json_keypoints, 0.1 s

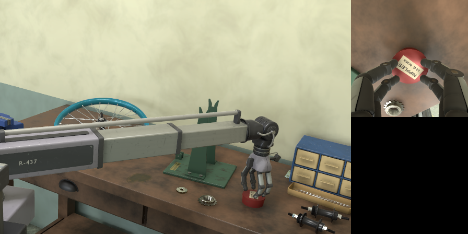R 601 -778 50, 0 0 -100, -82 -58 0, 42, tips 19 -29 147, 18 29 146, -18 29 147, -18 -29 146. Camera -943 -600 831, 94 9 -33, 12 -99 10
{"arm": {"points": [601.9, -777.8, 170.2, 626.8, -760.0, 50.1, 576.0, -796.0, 50.4], "thumb": [18.5, -29.0, 146.5], "index": [18.4, 29.2, 146.3], "middle": [-18.4, 29.1, 146.5], "ring": [-18.4, -28.7, 146.5]}}

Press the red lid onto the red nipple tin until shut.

{"arm": {"points": [601.9, -777.9, 160.4, 627.0, -759.9, 40.3, 575.9, -796.1, 40.6], "thumb": [18.5, -29.3, 146.6], "index": [18.4, 29.7, 146.5], "middle": [-18.4, 29.6, 146.7], "ring": [-18.4, -28.8, 146.5]}}
